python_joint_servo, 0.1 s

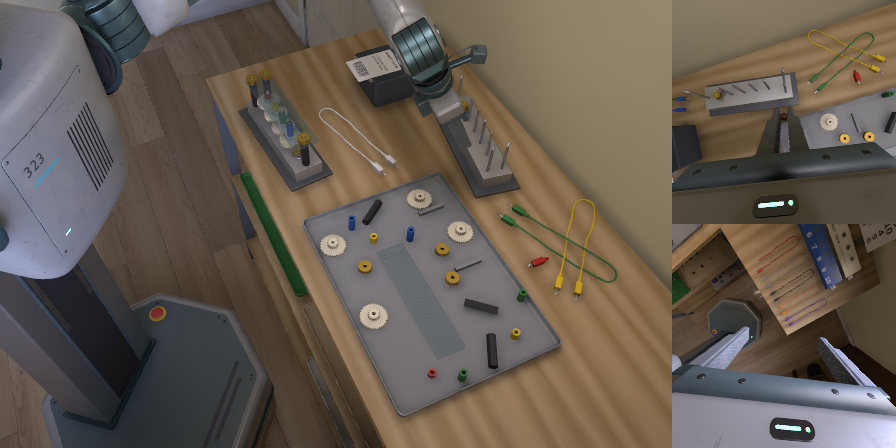R joints 22 131 -9 118 131 -87 15, 332 -501 1228, 0 0 -100, 0 -100 0, 128. L joints 104 58 -118 111 -115 70 88, 642 412 926, 37 20 -91, 49 -87 0, 13. Torso joints 698. Base. Camera 644 -458 1789, -17 57 -80, 97 26 -2
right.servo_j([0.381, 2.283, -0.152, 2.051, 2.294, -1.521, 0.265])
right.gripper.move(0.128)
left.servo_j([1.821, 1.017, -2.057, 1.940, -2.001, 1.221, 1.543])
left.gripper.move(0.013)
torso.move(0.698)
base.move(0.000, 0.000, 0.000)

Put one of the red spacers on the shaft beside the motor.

right.servo_j([0.381, 2.282, -0.154, 2.054, 2.291, -1.518, 0.267])
left.servo_j([1.850, 1.130, -2.072, 1.857, -1.969, 1.169, 1.350])
left.gripper.move(0.000)
torso.move(0.700)
